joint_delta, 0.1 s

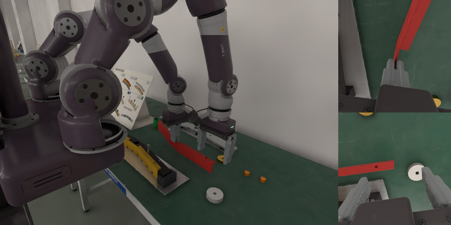R joints 15 28 20 112 0 21 -15, 390 -278 113, -1 0 -100, 0 -100 0, 90. L joints -38 42 23 83 0 32 116, 407 -81 73, 0 0 -100, 98 -19 0, 3. Torso joints 734. Base. Camera -69 -565 453, 63 69 -37, 74 -67 2

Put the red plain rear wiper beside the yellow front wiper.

R501583456375500584500500 L525452488523499538322497 B500500500
